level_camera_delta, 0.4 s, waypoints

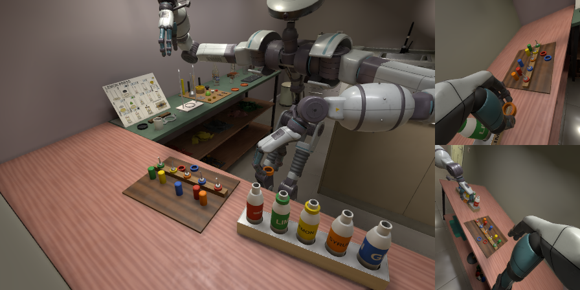R -228 161 1161, 0 100 0, -11 0 -99, 119, tips 21 -14 152, 30 130 154, 6 130 155. L 166 502 650, 0 100 0, 97 0 24, 31, tips 21 -32 153, 34 -84 155, 8 -83 153. Base. Camera 677, -2 52 85, 100 4 0

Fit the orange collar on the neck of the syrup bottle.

R500500500500500500500t500500500i500500500 L591452393500482499485t501489497i499507498m500504499 B500500500
